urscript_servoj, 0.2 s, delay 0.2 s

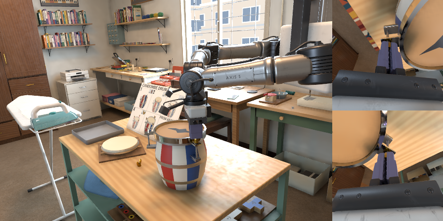R joints 92 6 -98 69 -86 83 67, 589 35 229, 0 0 -100, -6 -100 0, 3. L joints 92 30 -100 67 96 -83 -152, 658 228 229, 0 0 -100, -15 -99 0, 3. Torso joints 394. Base. Camera 904 927 536, -21 -94 -29, -97 23 -7
servoj([1.6004, 0.0974, -1.7116, 1.2082, -1.4943, 1.4493, 1.1686]) # right
rq_move(247) # right
servoj([1.6144, 0.5224, -1.7486, 1.1665, 1.6677, -1.4442, -2.6544]) # left
rq_move(246) # left
set_torso([0.394])
set_base([0.000, 0.000, 0.0000])

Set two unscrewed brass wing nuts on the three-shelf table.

servoj([1.5971, 0.0971, -1.7083, 1.2056, -1.4968, 1.4510, 0.5918]) # right
rq_move(255) # right
servoj([1.6470, 0.5164, -1.8142, 1.1660, 1.7149, -1.4087, -2.0072]) # left
rq_move(255) # left
set_torso([0.396])
set_base([0.000, 0.000, 0.0002])
